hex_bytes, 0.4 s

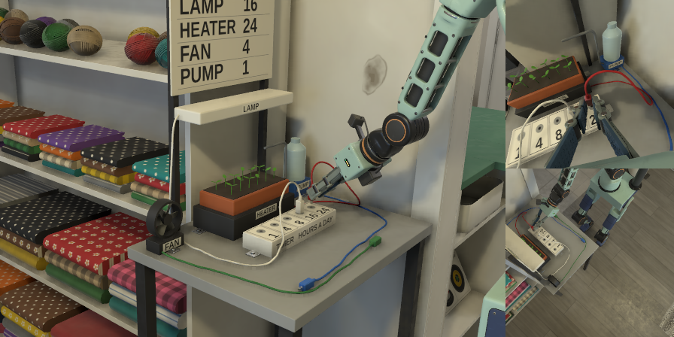R 159 456 1287, -49 67 56, 75 0 66, 14. Camera 538, 1 30 95, 100 -2 0

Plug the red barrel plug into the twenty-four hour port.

7917FD855800800800FFF
